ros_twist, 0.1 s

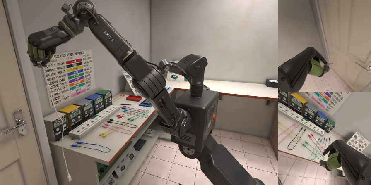R 425 -195 255, 0 0 -100, 100 0 0, 10, tips 15 29 125, 16 64 126, 6 44 75, -10 40 66, -21 39 59. L 353 612 581, 47 9 -88, -15 -97 -17, 1, tips 16 -34 124, 16 -57 125, 6 -44 65, -10 -42 57, -22 -41 52. Base. Camera -246 890 665, 55 -77 -32, -82 -58 -2

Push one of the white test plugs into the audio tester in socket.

right_twist: {linear: {x: 0.000, y: 0.000, z: 0.000}, angular: {x: 0.00, y: 0.00, z: 0.00}}
right_gripper: {position: 0.010}
right_thumb: {thumb_x: 0.000, thumb_y: 0.000, thumb_z: 0.000}
right_index: {index_x: 0.000, index_y: 0.000, index_z: 0.000}
right_middle: {middle_x: 0.000, middle_y: 0.000, middle_z: 0.000}
right_ring: {ring_x: 0.000, ring_y: 0.000, ring_z: 0.000}
right_little: {little_x: 0.000, little_y: 0.000, little_z: 0.000}
left_twist: {linear: {x: 0.000, y: 0.000, z: 0.000}, angular: {x: 0.00, y: 0.00, z: 0.00}}
left_gripper: {position: 0.000}
left_thumb: {thumb_x: 0.000, thumb_y: 0.000, thumb_z: 0.000}
left_index: {index_x: 0.000, index_y: 0.000, index_z: 0.000}
left_middle: {middle_x: 0.000, middle_y: 0.000, middle_z: 0.000}
left_ring: {ring_x: 0.000, ring_y: 0.000, ring_z: 0.000}
left_little: {little_x: 0.000, little_y: 0.000, little_z: 0.000}
cmd_vel: {linear: {x: 0.000, y: 0.000}, angular: {z: 0.00}}
